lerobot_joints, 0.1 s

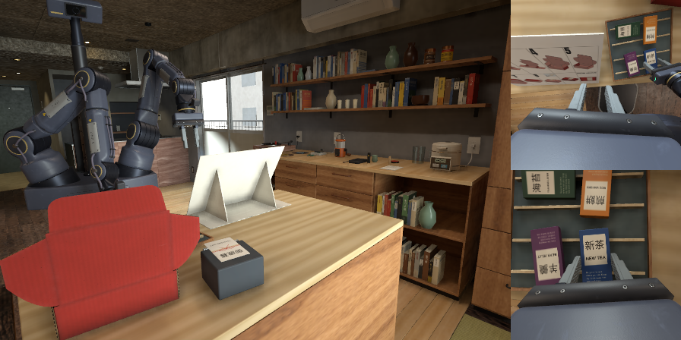R joints -60 72 -28 115 -1 -14 28, 412 58 829, 44 16 -88, 35 -94 0, 55. L joints 20 -11 6 122 -19 53 -6, 330 326 1097, 21 0 -98, 1 -100 0, 35. Torso joints 579. Base. Camera 1398 -37 1206, -84 51 -19, 52 85 -2
{"right_j1.pos": -59.7, "right_j2.pos": 71.5, "right_j3.pos": -27.6, "right_j4.pos": 114.7, "right_j5.pos": -0.6, "right_j6.pos": -13.6, "right_j7.pos": 28.1, "right_grip.pos": 50, "left_j1.pos": 20.0, "left_j2.pos": -10.5, "left_j3.pos": 5.9, "left_j4.pos": 122.2, "left_j5.pos": -18.8, "left_j6.pos": 52.7, "left_j7.pos": -6.3, "left_grip.pos": 32, "t1.pos": 578.9, "forward.pos": 0.0, "left.pos": 0.0, "turn_left.pos": 0.0}

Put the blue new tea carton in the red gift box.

{"right_j1.pos": -59.9, "right_j2.pos": 71.0, "right_j3.pos": -27.7, "right_j4.pos": 114.8, "right_j5.pos": -0.6, "right_j6.pos": -13.2, "right_j7.pos": 28.0, "right_grip.pos": 45, "left_j1.pos": 20.0, "left_j2.pos": -10.5, "left_j3.pos": 5.9, "left_j4.pos": 122.2, "left_j5.pos": -18.8, "left_j6.pos": 52.7, "left_j7.pos": -6.3, "left_grip.pos": 32, "t1.pos": 578.9, "forward.pos": -0.1, "left.pos": 0.0, "turn_left.pos": 0.0}
